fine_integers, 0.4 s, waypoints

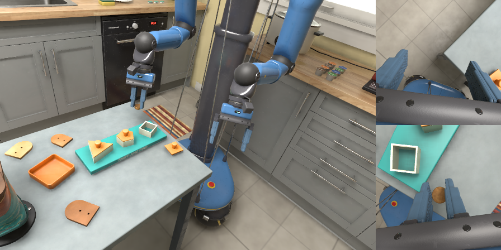R 356 -204 91, 34 10 -93, 31 -95 1, 24. L 403 162 115, 45 9 -89, 20 -98 0, 94. Camera 1006 183 610, -76 -21 -61, -38 91 16
35589,-20426,9104,-30037,-4754,-5579,2379,40288,16190,11452,-29936,-3089,-7231,9400

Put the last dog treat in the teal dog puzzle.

38411,-15960,9219,-28942,-7825,-5406,2307,40336,16186,11434,-29939,-3088,-7224,9400
